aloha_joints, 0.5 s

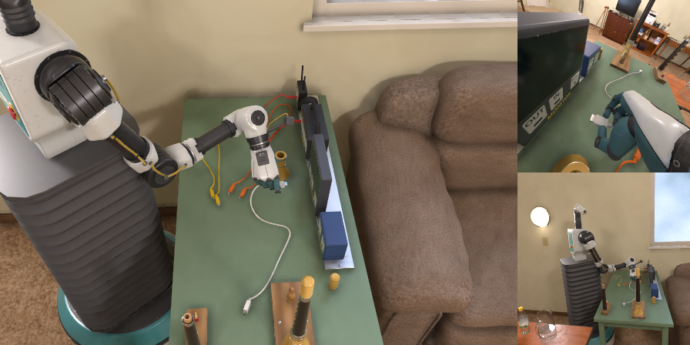R joints 18 0 76 -40 -102 127, 435 -361 804, 22 -19 -96, -60 -80 2, 7, tips 18 32 106, 19 63 107, 6 45 62, -10 42 56, -22 42 51. Torso joints 380. Base. Camera -209 -996 1922, 43 48 -76, 76 -65 1
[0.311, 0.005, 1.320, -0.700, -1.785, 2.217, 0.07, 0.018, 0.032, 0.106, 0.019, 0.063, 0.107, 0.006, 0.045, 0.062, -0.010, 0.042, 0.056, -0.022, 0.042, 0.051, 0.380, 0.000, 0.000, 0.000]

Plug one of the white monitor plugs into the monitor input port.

[0.360, 0.030, 1.253, -0.671, -1.768, 2.224, 0.00, 0.018, 0.039, 0.103, 0.020, 0.056, 0.105, 0.007, 0.045, 0.063, -0.011, 0.042, 0.057, -0.021, 0.042, 0.051, 0.380, 0.000, 0.000, 0.000]
